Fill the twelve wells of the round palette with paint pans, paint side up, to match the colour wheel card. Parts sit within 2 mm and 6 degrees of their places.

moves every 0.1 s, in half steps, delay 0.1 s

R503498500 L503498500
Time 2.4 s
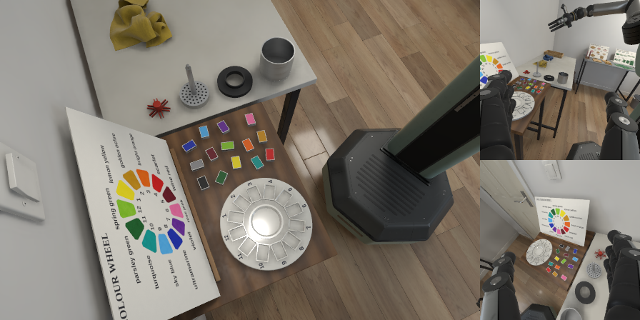C568 R493578381462550423421525556126t500425645i523574647m500574647r477574647e597525461 L594605251448507585584490553126t500576645i523426647m500426647r477426647e708593221

R504506495496508492500t500503500i500496500m500496500r500496500
R502516487488520479500t500507500i500493500m500493500r500493500
R502530474478534462500t500510500i500491500m500491500r500491500
R500544463471548449500t500510500i500490500m500490500r500490500
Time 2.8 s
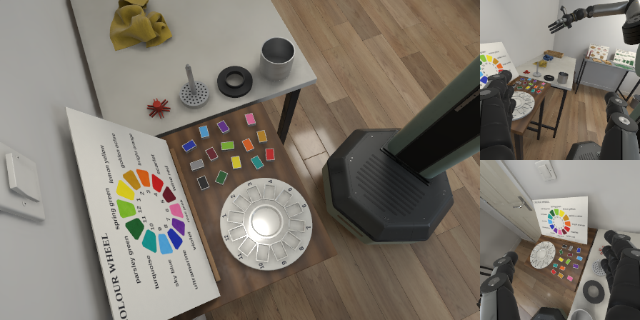C568 R493581379459550424430537561120t500430646i523568647m500568647r477568647e596526461 L594605251448507585584490553126t500576645i523426647m500426647r477426647e708593221

R502552457465556442500t500509500i500490500m500490500r500490500
R502554457461558442500t500507499i500489499m500489499r500489499
R501552458460556443500t500506499i500489499m500489499r500489499
R502552457455556442500t500506500i500489500m500489500r500489500 L503498502
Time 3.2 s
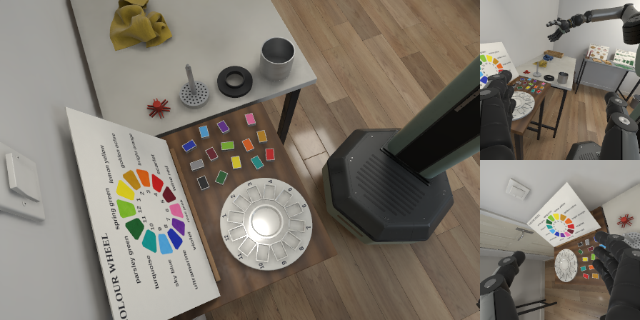C568 R492593370450549429482574564097t500440645i523555647m500555647r477555647e591533463 L594605251448507585584490553126t500576645i523426647m500426647r477426647e707593221

R504554458454558444500t500507499i500490500m500490500r500490500
R504552458453556446500t500508499i500489500m500489500r500489500
R502550460452556447500t500509500i500489500m500489500r500489500
R503550462449556448500t500510500i500488500m500488500r500488500
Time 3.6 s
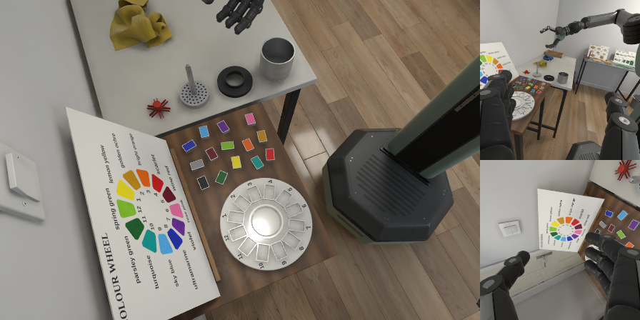C568 R492604361441548435538587530076t500448645i523542646m500542646r477542646e582542463 L594605251448507585584490553126t500576645i523426647m500426647r477426647e708593221

R504552461446556448500t500510500i500488500m500488500r500488500
R503550462445554453500t500510500i500488500m500488500r500488500
R504548464444554454500t500510500i500494500m500494500r500494500
R506548465442554455500t500510500i500495500m500495500r500495500
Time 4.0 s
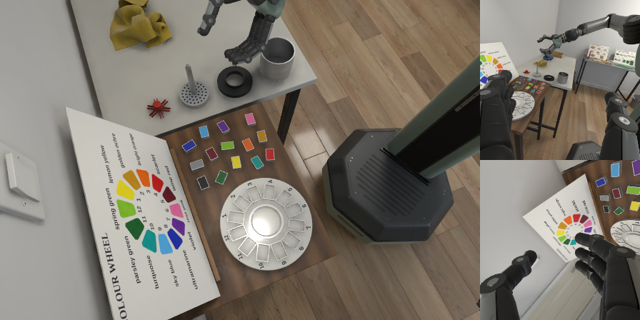C568 R492616352433547442570566473052t500458645i523528647m500528647r477528647e571550460 L594605251448507585584490553126t500576645i523426647m500426647r477426647e708593221

R506548465440554456500t500511500i500496500m500496500r500496500
R506550465440554456500t500512500i500497500m500497500r500497500
R506548468439554458500t500503500
R506546468435554460500t500510498i500494499m500494499r500494499
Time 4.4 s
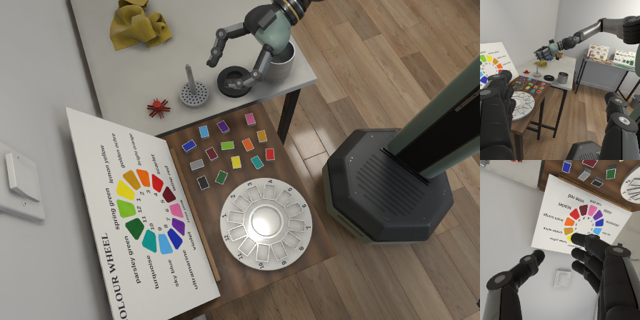C568 R492627345426546450563519425036t500470645i523524646m500524646r477524646e559560453 L594605251448507585584490553126t500576645i523426647m500426647r477426647e708593221

R508546469436552463500t500502500i500499500m500499500r500499500
R508546469437552464500t500502500
R508544469436552465500t500501501i500502501m500502501r500502501
R508544469433552466500
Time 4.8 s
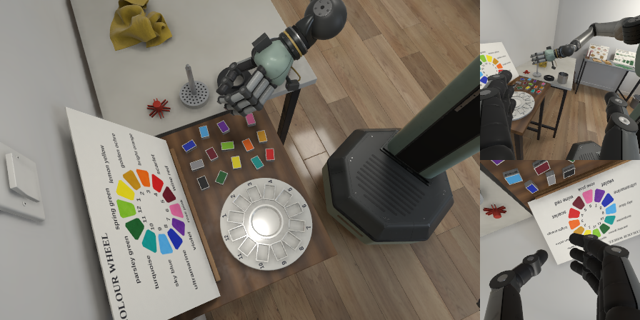C568 R493638338421546459526464410031t500473645i523522646m500522646r477522646e549570444 L594605251448507585584490553126t500576645i523426647m500426647r477426647e708593221

R507542470432552468500i500501500m500501500r500501500
R508542472434552469500t500501500
R510542473432554470500e474554441
R507540473433552473500
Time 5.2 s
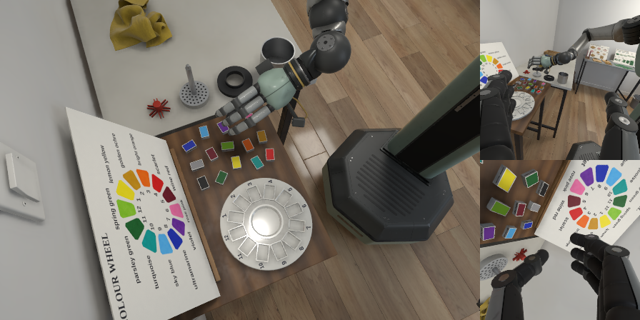C568 R494648331418547468479423440031t500474645i523523647m500523647r477523647e543582433 L594605251448507585584490553126t500576645i523426647m500426647r477426647e708593221

R508540472432552475500
R510542473430554474500
R509538474431554476500
R509540474429554478500
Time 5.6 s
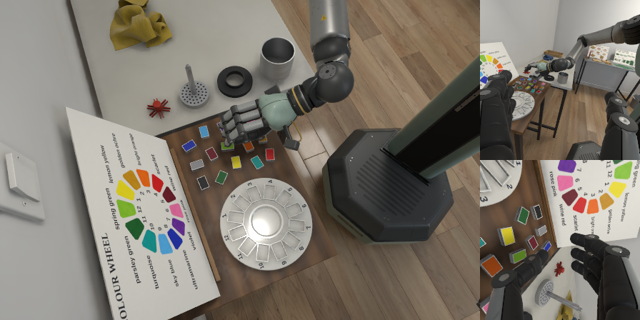C568 R496658326416550477449414500031t500474645i523523647m500523647r477523647e540595422 L594605251448507585584490553126t500576645i523426647m500426647r477426647e708593221

R507538473432554478500e512566454
R509536474432554478500e518568456
R508532479439550482500e522562459
R506524485453540486500
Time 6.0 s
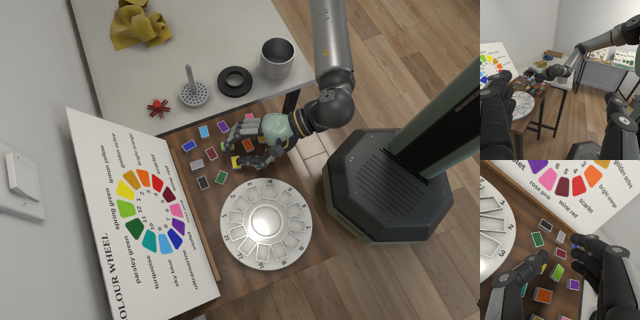C568 R497667320417554486450439561031t500474645i523523647m500523647r477523647e543610412 L594605251448507585584490553126t500576645i523426647m500426647r477426647e708593221

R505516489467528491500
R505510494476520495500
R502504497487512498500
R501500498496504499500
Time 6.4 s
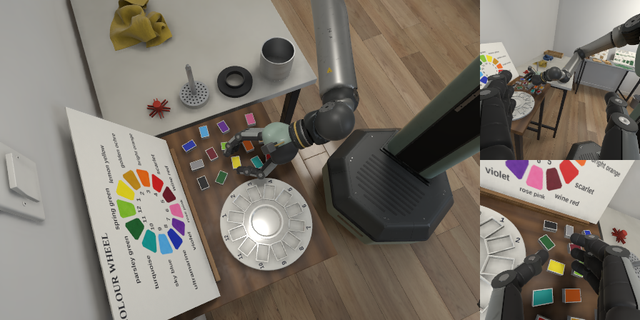C568 R498670318418557490461459583031t500474645i523523647m500523647r477523647e546617406 L594605251448507585584490553126t500576645i523426647m500426647r477426647e708593221

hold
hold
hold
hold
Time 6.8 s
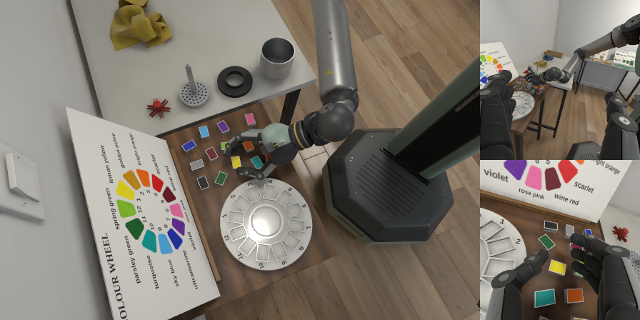C568 R498671318418557490462460583031t500474645i523523647m500523647r477523647e546618406 L594605251448507585584490553126t500576645i523426647m500426647r477426647e708593221

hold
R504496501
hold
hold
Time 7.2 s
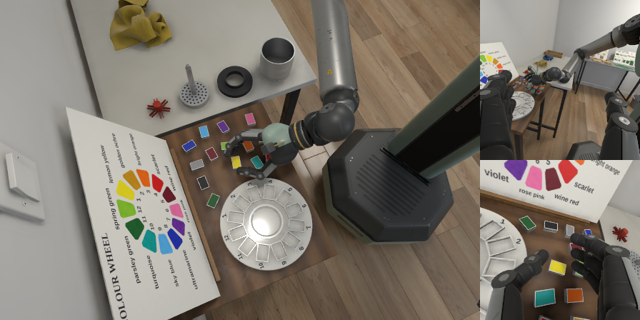C568 R498670318418557490462460583031t500474645i523523647m500523647r477523647e546618406 L594605251448507585584490553126t500576645i523426647m500426647r477426647e708593221

hold
R502500504
R500512507498500499500
R497524510
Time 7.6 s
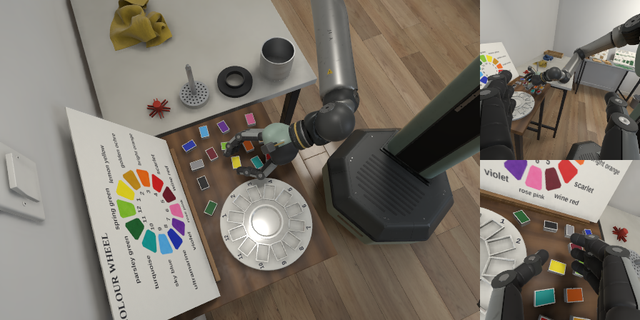C568 R498671318418557490462460583031t500474645i523523647m500523647r477523647e546618406 L594605251448507585584490553126t500576645i523426647m500426647r477426647e708593221

R498530513500502497500
R497528510
R498528506
R502524501t500502500i500498500m500498500r500498500
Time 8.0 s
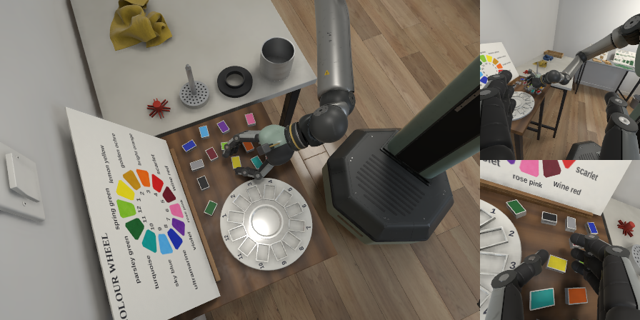C568 R497678320419558490462461584031t500474645i523523647m500523647r477523647e550622408 L594605251448507585584490553126t500576645i523426647m500426647r477426647e708593221

R503516500t500506500i500495500m500495500r500495500
R502506501
Rt500503499i500499500m500499500r500499500
R502500501t500503499i500499500m500499500r500499500
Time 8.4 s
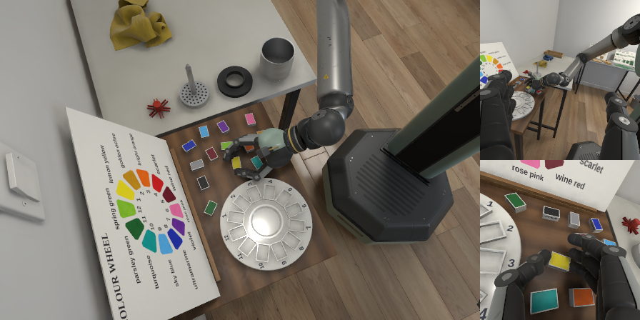C568 R497681320419558490462461584023t500479645i523519647m500519647r477520647e552624408 L594605251448507585584490553126t500576645i523426647m500426647r477426647e708593221

Rt500504499i500498500m500498500r500497500
Rt500503499r500496499
R502494501
R503480502
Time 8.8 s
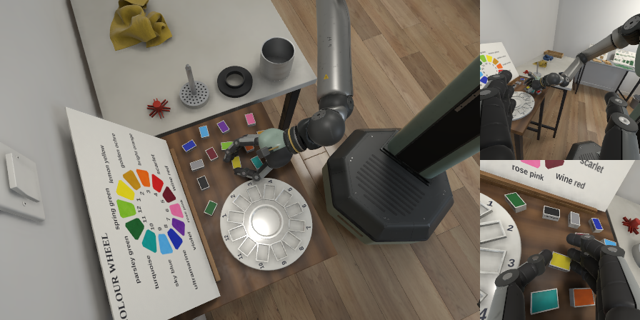C568 R497681320419558490462461584020t500480645i523518647m500518647r477520647e552624408 L594605251448507585584490553126t500576645i523426647m500426647r477426647e708593221

R502468501498498499500r500496499
R502468494497490500500
R503478485499482502500
R502482477502474501500
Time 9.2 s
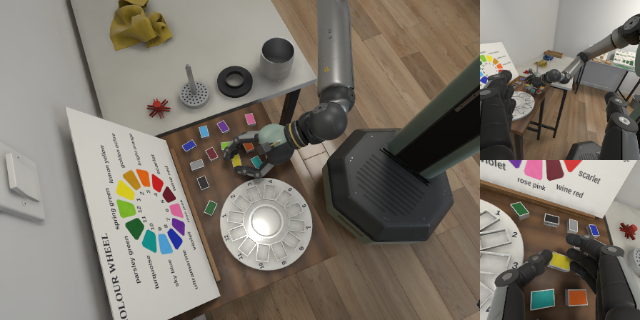C568 R497676319420558486458462582020t500480645i523517646m500517646r477520647e552623410 L594605251448507585584490553126t500576645i523426647m500426647r477426647e708593221

R501484471500466500500e521506535
R502484470499464502500
R502486470499464502500
R502488470498462499500
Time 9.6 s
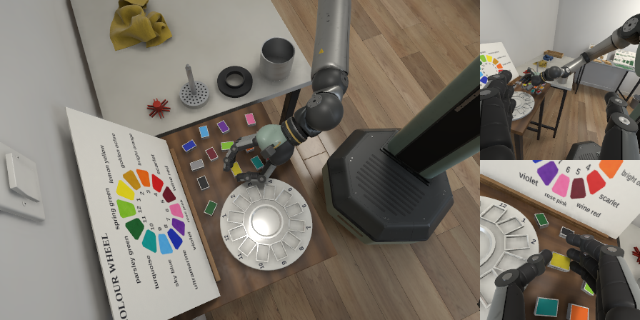C568 R497672312425557467440461569020t500480645i523517646m500517646r477520647e556624417 L594605251448507585584490553126t500576645i523426647m500426647r477426647e708593221

R502490470498462499500
R502492470500464500500
R502492470500464500500
R500492470499462502500
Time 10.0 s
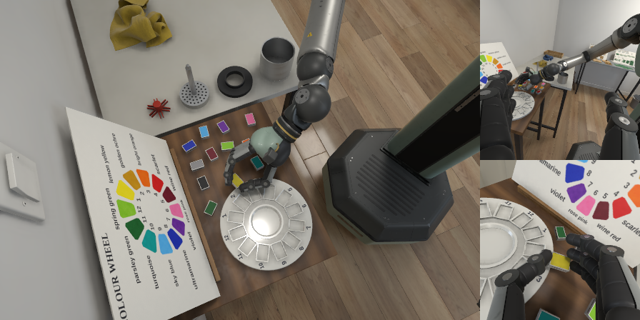C568 R497671305437557448423461551020t500480645i523517646m500517646r477520647e556622421 L594605251448507585584490553126t500576645i523426647m500426647r477426647e708593221

R500496470500462500500
R500496470500464500500
R500496470500464500500
R500500470500462500500
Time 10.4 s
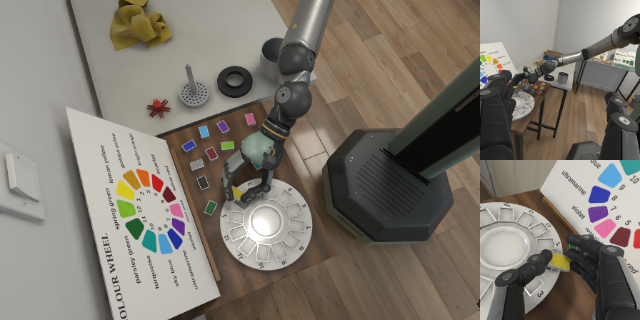C568 R497670297453557432412461528020t500480645i523517646m500517646r477520647e552618421 L594605251448507585584490553126t500576645i523426647m500426647r477426647e708593221

R500500470500462500500e476488472
R500502470500464500500e476490465
R498504472500466500500e480494460
R499504474500472500500
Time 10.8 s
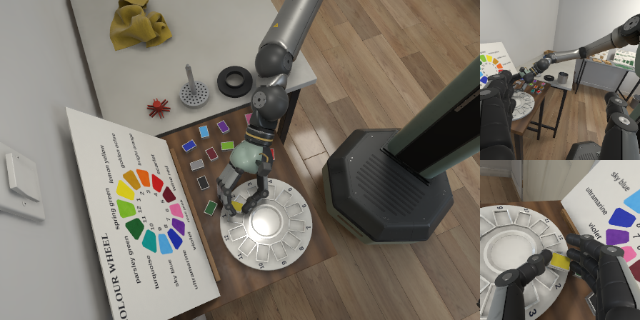C568 R497671290474557422408461503020t500480645i523517646m500517646r477520647e548616416 L594605251448507585584490553126t500576645i523426647m500426647r477426647e708593221

R501504481500480500500
R503500492500488500500
R503498500
hold
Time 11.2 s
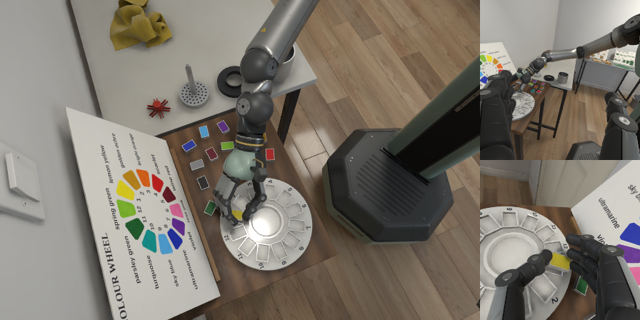C568 R498672287485557419408461490020t500480645i523517646m500517646r477520647e545615410 L594605251448507585584490553126t500576645i523426647m500426647r477426647e708593221

hold
R502512501
R502524501500502497500
R503522500
R502512501t500502500
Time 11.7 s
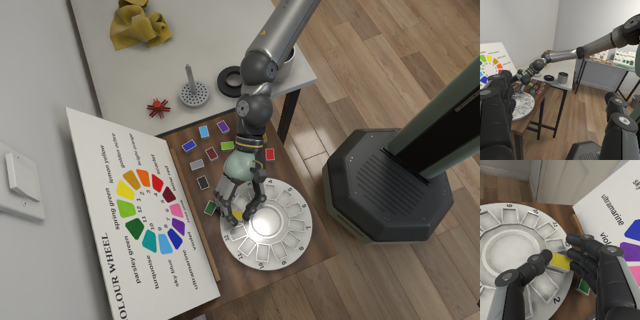C568 R498675287485557419408462490020t500480645i523517646m500517646r477520647e546616409 L594605251448507585584490553126t500576645i523426647m500426647r477426647e708593221

R503508502t500501500r500499500
R503506502t500499500r500501500
Ri500501500m500501500
Rt500499500i500502500m500502500r500501500
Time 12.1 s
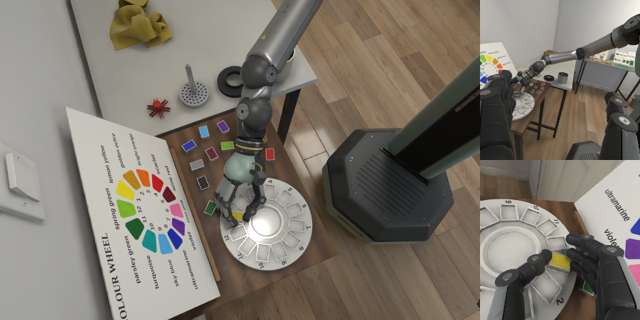C568 R498677287485557419408462491020t500479645i523517646m500517646r477521647e546617408 L594605251448507585584490553126t500576645i523426647m500426647r477426647e708593221

R500498500t500498500r500501500
Rt500497500i500504500m500504500r500503500
Ri500503500m500503500
Ri500503500m500503500r500501500
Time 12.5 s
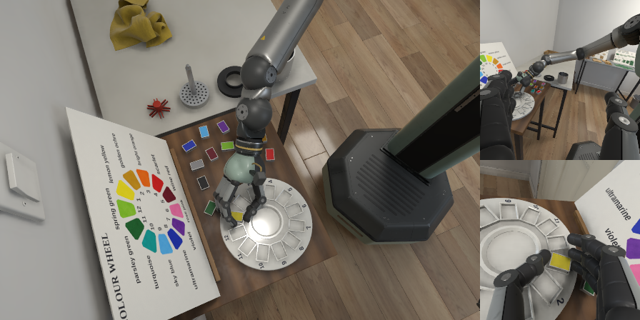C568 R498677287485557419408462491024t500477645i523520647m500520647r477523647e546617408 L594605251448507585584490553126t500576645i523426647m500426647r477426647e708593221

Ri500502500m500502500
R502486501t500498500
R503470502
R506468509500506500500t500499500
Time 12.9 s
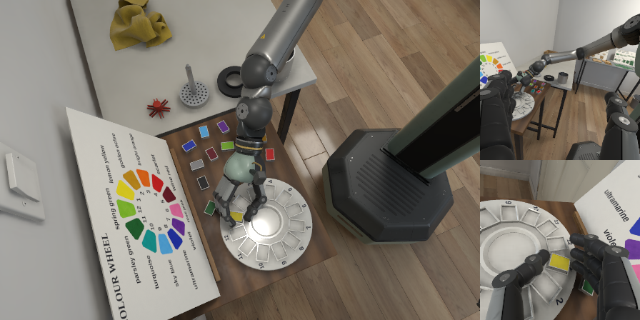C568 R498676287485557419408462491029t500476645i523523647m500523647r477524647e546617408 L594605251448507585584490553126t500576645i523426647m500426647r477426647e708593221

R510478520500516500500t500499500i500501500m500501500
R516484532502524501500t500498500i500502500m500502500r500501499
R520486540502530501500
R521488543500532500500t500499500r500501500
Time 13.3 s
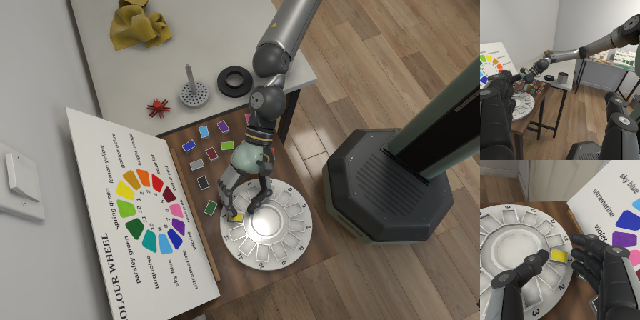C568 R500671292474558423408462503032t500474645i523524647m500524647r477524647e548616415 L594605251448507585584490553126t500576645i523426647m500426647r477426647e708593221

R519492541500532500500
R519496541500534500500e516498532
R519498541500534500500
R520498540499534502500
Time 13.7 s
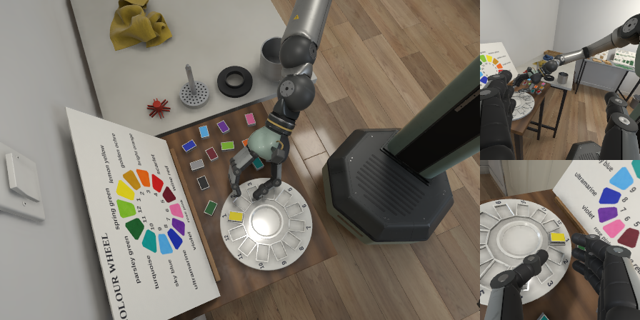C568 R503670301455558432411462526033t500474645i523525647m500525647r477525647e552615424 L594605251448507585584490553126t500576645i523426647m500426647r477426647e708593221

R519500541499534502500
R519504541502532501500
R521506543502532501500
R519508541500534500500
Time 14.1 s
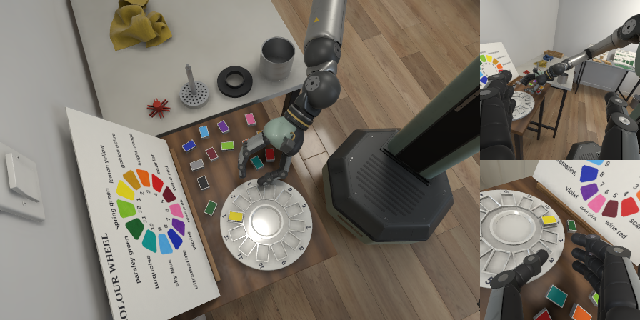C568 R507670311439558446421461547033t500474645i523525647m500525647r477525647e556617429 L594605251448507585584490553126t500576645i523426647m500426647r477426647e708593221

R518512540500534500500e516524492
R515514533500528500500
R511512525500520500500
R508508516502512501500
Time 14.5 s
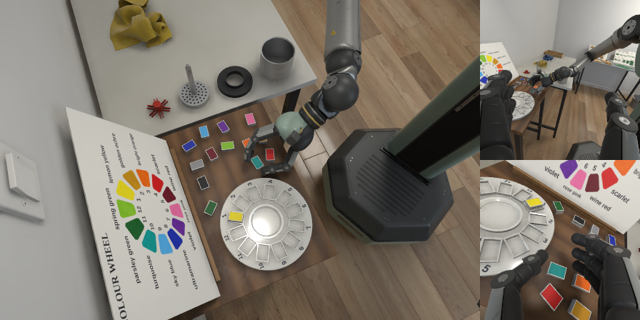C568 R510673319429558460433462564033t500474645i523525647m500525647r477525647e560621429 L594605251448507585584490553126t500576645i523426647m500426647r477426647e708593221

hold
hold
hold
R499508502498502499500
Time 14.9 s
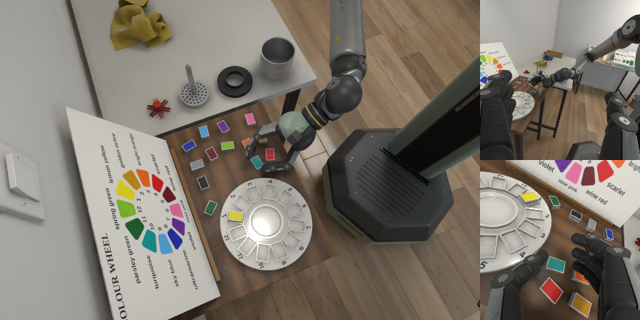C568 R511674320428558463435461565033t500474645i523525647m500525647r477525647e561622428 L594605251448507585584490553126t500576645i523426647m500426647r477426647e708593221

R499520502
R499526502
R500526503t500502500i500498500m500498500r500498500
R502518501t500505500i500495500m500495500r500494500
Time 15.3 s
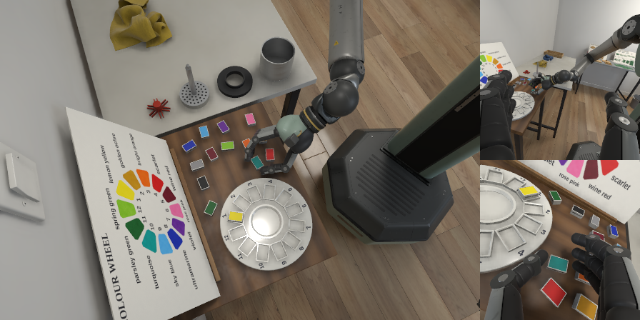C568 R510679320428559463435462566033t500474645i523525647m500525647r477525647e562624427 L594605251448507585584490553126t500576645i523426647m500426647r477426647e708593221

R502510501i500495500m500495500
Rt500505500i500495500m500495500r500495500
Rt500502500i500499500m500499500r500498500
Rt500503499i500499499m500499499r500498499
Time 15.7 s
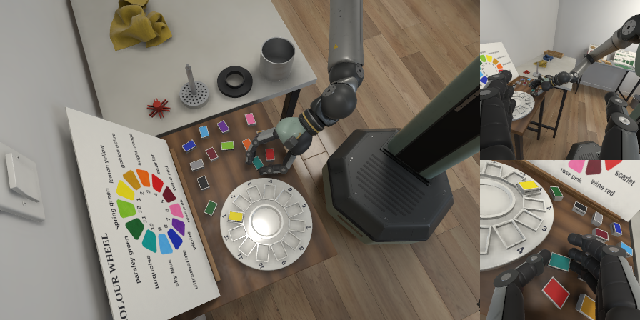C568 R510681320428559463436462566023t500478645i523519647m500519647r477520647e563625426 L594605251448507585584490553126t500576645i523426647m500426647r477426647e708593221

Rt500503499i500498500m500498500r500497499
R502496501
R502480501i500499500m500499500
R502466497
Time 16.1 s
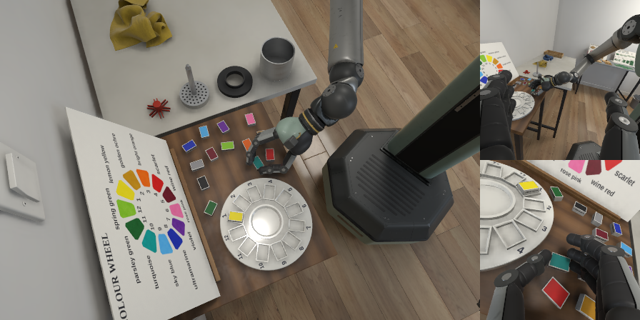C568 R510680320428559463435462566021t500479645i523518647m500518647r477520647e563625426 L594605251448507585584490553126t500576645i523426647m500426647r477426647e708593221

R502464477500508500500r500496499e490510470
R500468456499516502500
R502472437499522502500
R503476425500526500500e462522353
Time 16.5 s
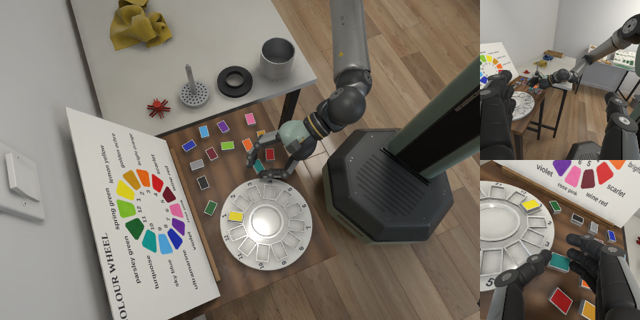C568 R510673314425558469441462571021t500479645i523518646m500518646r477519647e561627420 L594605251448507585584490553126t500576645i523426647m500426647r477426647e708593221

R504478424500526500500
R502482432500522500500
R503488438500522500500e455452358
R503488435500524500500e455430362
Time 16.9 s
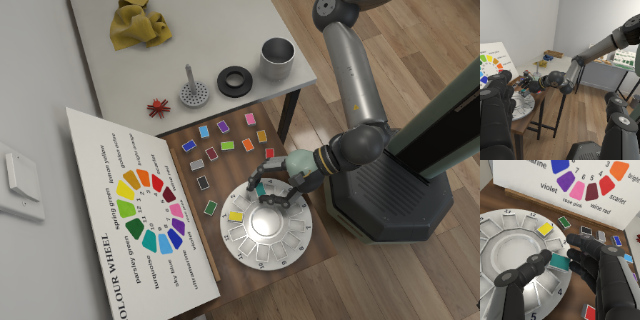C568 R511670297421559482454463580021t500479645i523518646m500518646r477519647e552628388 L594605251448507585584490553126t500576645i523426647m500426647r477426647e708593221

R498486422500528500500e485444368
R501492407500532500500e528484374
R505498399500534500500e564512379
R505504405498532499500e589522382
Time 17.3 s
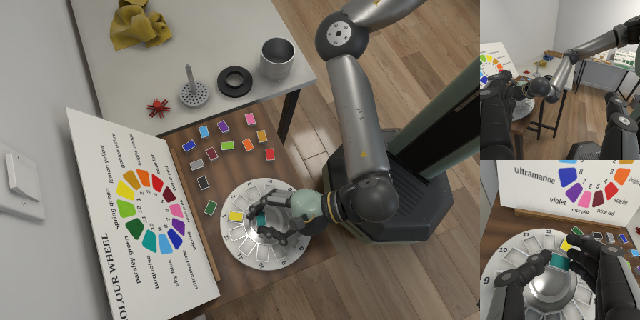C568 R510669279418558500474462589021t500479645i523518646m500518646r477519647e549617359 L594605251448507585584490553126t500576645i523426647m500426647r477426647e708593221

R504512431498524499500e588520403
R503514455500516500500
R502510484500506500500
hold
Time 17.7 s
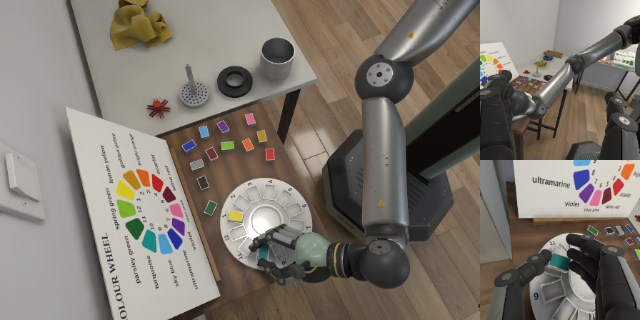C568 R511671265420558515489462592021t500479645i523518646m500518646r477519647e565620338 L595605251448507585584490553126t500576645i523426647m500426647r477426647e708593221

hold
hold
hold
hold
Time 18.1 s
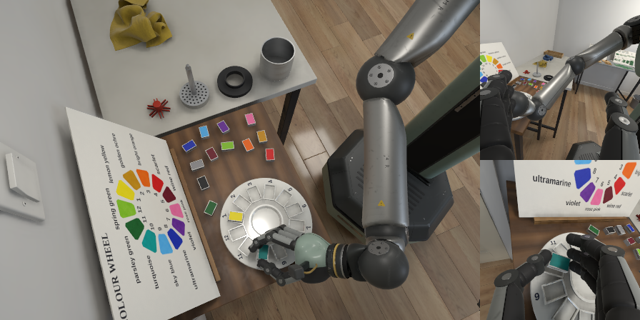C568 R511672265420558514489462592021t500479645i523518646m500518646r477519647e566621337 L594605251448507585584490553126t500576645i523426647m500426647r477426647e708593221

hold
hold
R501514508498500499500
R504530508
R504528505
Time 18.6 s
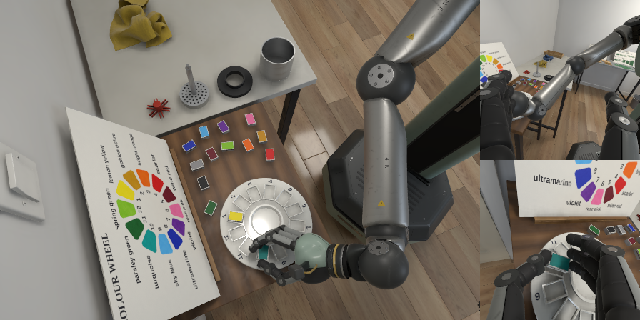C568 R511673265420559514488463592021t500479645i523518646m500518646r477519647e567621337 L594605251448507585584490553126t500576645i523426647m500426647r477426647e708593221

R500514503r500498500
R500506503t500501500r500499500
R500504503t500499500r500501500
Ri500501500m500501500
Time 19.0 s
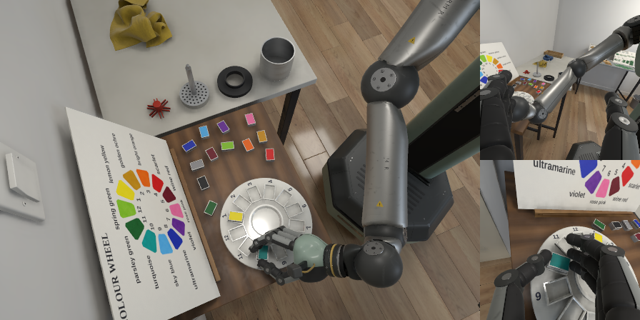C568 R512678266420559514488463592021t500479645i523518646m500518646r477520647e570624337 L594605251448507585584490553126t500576645i523426647m500426647r477426647e708593221

Rt500499500i500502500m500502500
R502498504t500498500i500502500m500502500r500501500
Rt500497500i500503500m500503500r500502500
hold
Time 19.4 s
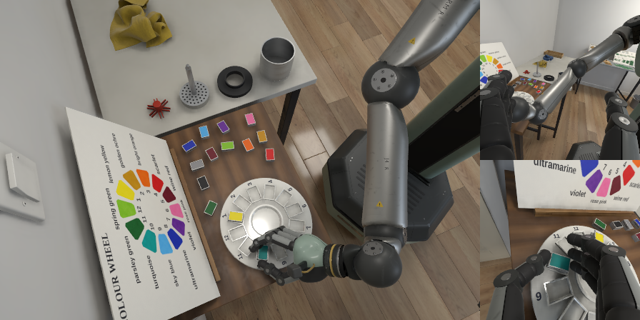C568 R512678265420559514488463592024t500478645i523519646m500519646r477521647e570624337 L594605251448507585584490553126t500576645i523426647m500426647r477426647e708593221

Rt500499500i500503500m500503500r500502500
R499496504
hold
Ri500501500m500501500
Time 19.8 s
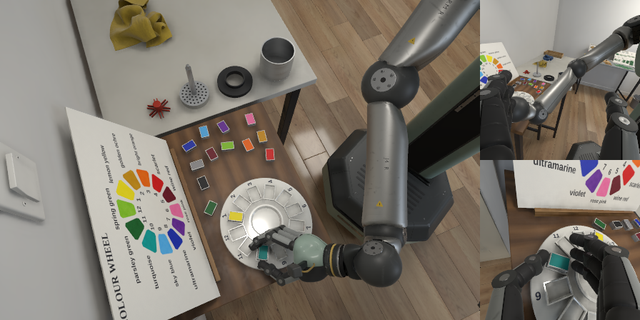C568 R511678266420559514488463592029t500476645i523522646m500522646r477523647e570624337 L594605251448507585584490553126t500576645i523426647m500426647r477426647e708593221

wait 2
R500482503
R500468507500500497500
R497468528500498497500
R497476552500494497500t500498500i500502500m500502500r500501499
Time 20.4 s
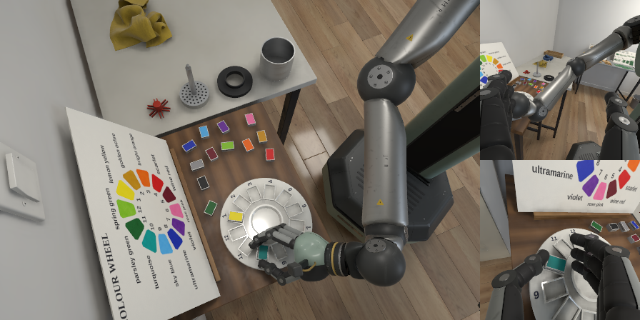C568 R511674266421560513487463592029t500476645i523523646m500523646r477523647e568622338 L594605251448507585584490553126t500576645i523426647m500426647r477426647e708593221

R495480578499490494500
R493484594500488493500e421484601
R493486601502488491500r500501500e430486615
R495488601500488490500e449490614
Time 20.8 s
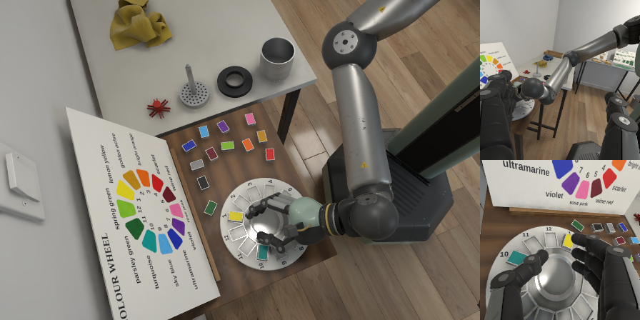C568 R510670283423563507479464591033t500474645i523525646m500525646r477524646e552619355 L594605251448507585584490553126t500576645i523426647m500426647r477426647e708593221

R495492598500488490500e469500614
R494494600502488491500e487510619
R494498600502486491500
R495500595500486493500
